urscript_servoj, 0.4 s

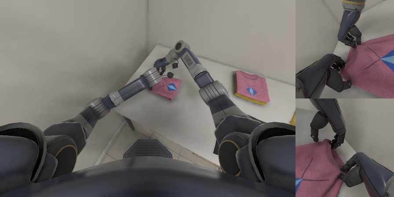R joints 14 64 -50 41 78 -77 -68, 621 -80 831, 0 0 -100, 16 99 0, 2, tips 16 32 124, 22 49 125, 6 49 127, -13 47 122, -28 49 109. L joints 3 47 -63 87 6 -96 70, 515 -13 839, 0 0 -100, -98 -21 0, 44, tips 15 -17 124, 21 -76 126, 4 -76 125, -13 -77 122, -28 -79 109. Torso joints 535. Base. Head 0 60. Camera 101 -1 1379, 50 0 -87, 0 -100 0
servoj([0.2494, 1.1154, -0.8776, 0.7172, 1.3530, -1.3499, -1.1859]) # right
rq_move(250) # right
set_thumb([0.016, 0.032, 0.124]) # right
set_index([0.022, 0.049, 0.125]) # right
set_middle([0.006, 0.049, 0.127]) # right
set_ring([-0.013, 0.047, 0.122]) # right
set_little([-0.028, 0.049, 0.109]) # right
servoj([0.0588, 0.8178, -1.0965, 1.5221, 0.1122, -1.6801, 1.2133]) # left
rq_move(138) # left
set_thumb([0.015, -0.017, 0.124]) # left
set_index([0.021, -0.076, 0.126]) # left
set_middle([0.004, -0.076, 0.125]) # left
set_ring([-0.013, -0.077, 0.122]) # left
set_little([-0.028, -0.079, 0.109]) # left
set_torso([0.535])
set_base([0.000, 0.000, 0.0000])
set_head([-0.0015, 1.0483])

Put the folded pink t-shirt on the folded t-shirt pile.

servoj([0.2490, 1.1153, -0.8772, 0.7162, 1.3535, -1.3496, -1.1871]) # right
rq_move(255) # right
set_thumb([0.020, 0.066, 0.109]) # right
set_index([0.018, 0.028, 0.115]) # right
set_middle([0.005, 0.036, 0.120]) # right
set_ring([-0.013, 0.048, 0.122]) # right
set_little([-0.027, 0.049, 0.109]) # right
servoj([0.0236, 0.8795, -1.0611, 1.5423, 0.1414, -1.7895, 1.2564]) # left
rq_move(137) # left
set_index([0.021, -0.077, 0.125]) # left
set_base([0.000, 0.000, 0.0003])
set_head([-0.0003, 1.0463])
